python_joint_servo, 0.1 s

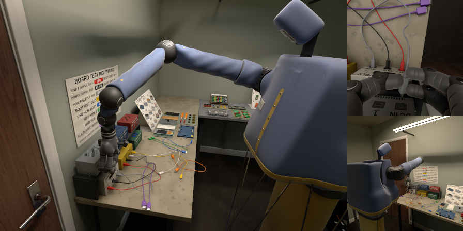R joints 104 5 -119 81 -65 18 79, 837 89 161, 0 0 -100, 4 100 0, 3, tips 0 -15 159, 15 10 160, -15 12 160. Torso joints 796. Base. Camera 531 771 739, 4 -92 -38, -100 -6 5
arm.servo_j([1.818, 0.092, -2.079, 1.413, -1.126, 0.311, 1.371])
arm.gripper.move(0.003)
arm.move_thumb(0.000, -0.015, 0.159)
arm.move_index(0.015, 0.010, 0.160)
arm.move_middle(-0.015, 0.012, 0.160)
torso.move(0.796)
base.move(0.000, 0.000, 0.000)

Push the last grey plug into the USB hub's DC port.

arm.servo_j([1.814, 0.085, -2.084, 1.385, -1.129, 0.341, 1.334])
arm.gripper.move(0.000)
arm.move_thumb(0.000, -0.001, 0.150)
arm.move_index(0.015, -0.001, 0.154)
arm.move_middle(-0.015, 0.001, 0.154)
